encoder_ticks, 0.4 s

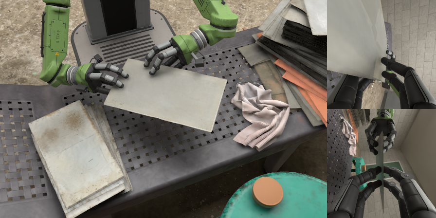R joints 30 -10 16 40 142 -111 -97, 426 -117 172, 63 75 21, -11 -18 98, 0, tips 18 -6 145, 18 6 146, -18 6 146, -18 -6 146. L joints 3 -3 -1 83 105 -100 105, 421 -24 184, 12 -95 -29, -9 -30 95, 2, tips 19 6 145, 18 -13 147, -18 -9 146, -18 8 146. Torso joints 461. Camera 1022 -214 897, -53 20 -83, 36 93 0
2385,1930,2230,2503,3667,783,940,0,18,-6,145,18,6,146,-18,6,146,-18,-6,146,2084,2016,2042,2987,3244,907,3237,2,19,6,145,18,-13,147,-18,-9,146,-18,8,146,461

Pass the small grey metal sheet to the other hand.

2385,1932,2229,2501,3669,780,939,0,18,22,126,18,-35,113,-18,-35,113,-18,35,113,2084,2015,2042,2989,3243,909,3236,34,19,26,146,18,-31,146,-18,-31,145,-18,27,146,461
